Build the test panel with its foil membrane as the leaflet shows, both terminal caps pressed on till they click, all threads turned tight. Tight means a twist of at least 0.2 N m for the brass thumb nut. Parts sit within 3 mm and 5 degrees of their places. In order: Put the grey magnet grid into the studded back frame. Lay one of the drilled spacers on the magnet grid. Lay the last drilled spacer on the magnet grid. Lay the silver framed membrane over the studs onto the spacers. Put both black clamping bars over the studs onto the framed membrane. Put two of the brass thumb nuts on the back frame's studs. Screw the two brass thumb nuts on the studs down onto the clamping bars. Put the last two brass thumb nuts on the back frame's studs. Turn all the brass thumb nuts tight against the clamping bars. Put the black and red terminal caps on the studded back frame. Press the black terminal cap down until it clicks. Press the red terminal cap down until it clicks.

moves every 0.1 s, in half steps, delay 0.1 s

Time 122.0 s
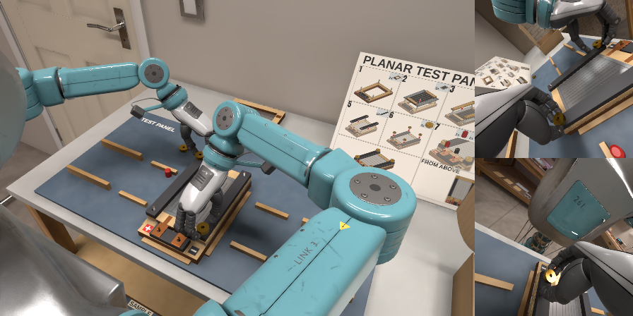C541 R482636350500600500426500432031t515524625i524570625m507570626e539580314 L475636405501600500406501533015t512469623i525437625m505440625e387586390

hold
Rt501499500
Rt501504500i500497500m500496500 Lt502493498i498507498m501503499
Rt500506500i500495500m500494500 L500498496502498501500t500497499i499502499m500501499
R500500500500504500500i500499500m500499500 L500496496502492501500t499500500i500499500m500499500
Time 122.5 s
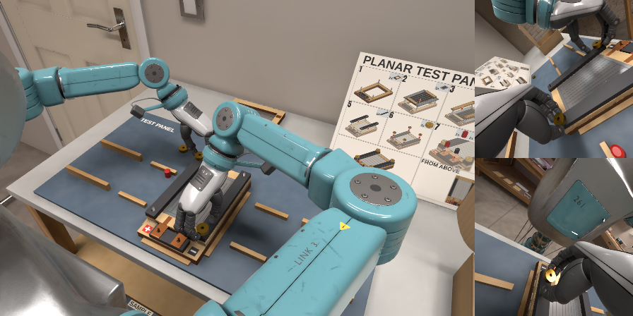C541 R482636350500600500426500432027t515526625i524569626m507567626e539580314 L475636405500600500405500533016t513469624i524437625m505441625e387586390

R500500500500508500500t500505500i500501500 L499486497500470500500t500501500i500499500m500498500
R500500500500512500500t500505500 L501478498500446500500t500502500i500498500m500498500
R501500498500518500500t500504499i499495499m500495499 L500478500500428500500t501502500i500498500m500497500
R500500500500526500500t501508497i499492498m500492498 L501488498500420500500t501505500i500495500m500492500
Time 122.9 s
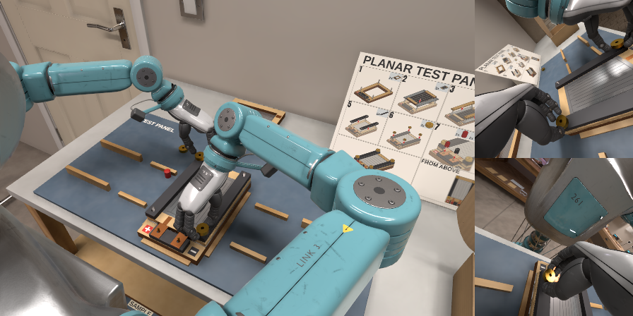C541 R482636350500600500422500437022t515532625i524570626m507568626e540581313 L475633405500600500400500506020t512471624i525435625m505439625e383583391

R502500501500546500500t501511496i499490498m499491497e527494468 L501494498500416500500t502504500i500495500m500492500
R502500501500572500500 L503496499500412500500t502503500m501494500e509488500
R503500499502592501500m500496499 L502498501498408499500t502502500i499499500
R502500501502606501500t502508497e548480427 L502500501498402499500
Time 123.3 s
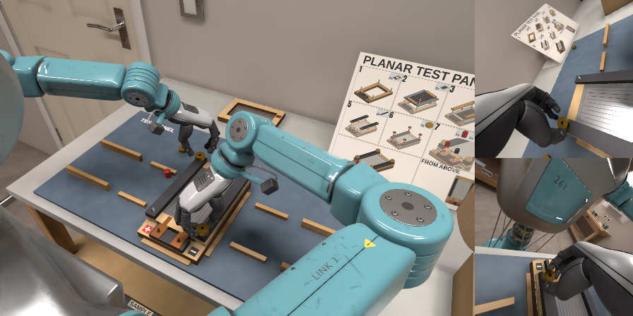C541 R482636350501600500404501473015t515534623i524567625m506562624e545580307 L475632404500600500414500448031t514475624i525430625m506430625e381578391

R502500501499606502500t502508498i499494499m500498500e538462434 L502500501500402500500
R500500500499594502500t503510497i499494498 L502500501503412499500
R500500500501582503500e512456468 L501500503502424501500
R498500499502574501500t503512497i499493498m500497499 L500500500500432500500
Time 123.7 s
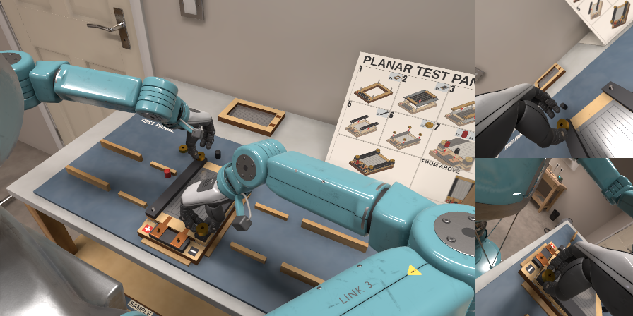C541 R483636350501600500412501548015t514533624i524565625m506561624e554571292 L476632405500600500469500405032t515476624i524430625m506430625e395578389

R496498500500572500500e501468492 L500500500500434500500e559498485
R496500500499570502500 L500502500500436500500
R497500501499570502500 L502500501500436500500
R497500501500580500500t505512497m500499500 L499500502500428500500e565502472
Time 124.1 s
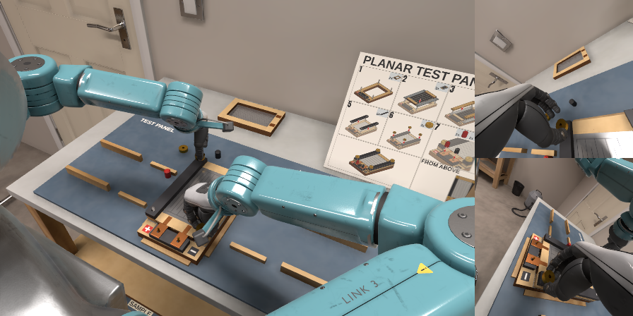C541 R483636349500600500441501581015t512532624i524564625m506559624e554567290 L476632405500600500510500401032t515476624i524430625m506430625e404578387

R497500503500596500500 L499502502499416502500e574482463
R496500505502606501500 L499504502500408500500e581482455
R496500505502612501500t507513496 L499506502500404500500
R496500505501616498500e424524606 L499514502500418500500
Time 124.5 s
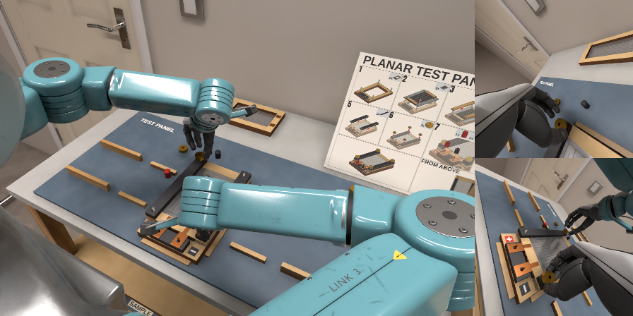C541 R483636349499600499515501599015t512531624i524563625m506559624e548574303 L476632405500600500572500431032t515476624i524430625m506430625e423578377

R495500506501616498500e412510605 L499524502500442500500
R495498506501588498500e426494577 L498522504502466501500
R496498505501544498500e459492539
Rt509513496i498495499 L499502502
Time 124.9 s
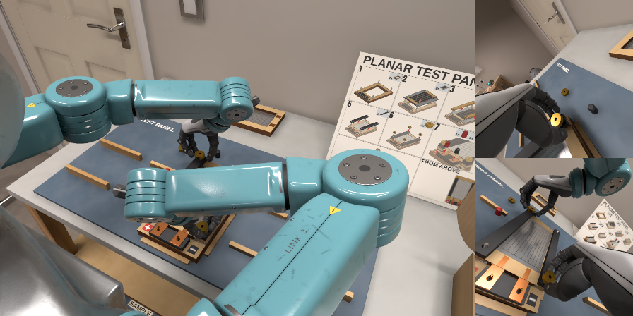C541 R482636349499600500567500574015t512532624i524564625m506560625e537575316 L476636405500600500589500454032t515476624i524430625m506430625e430581371

hold
hold
hold
hold
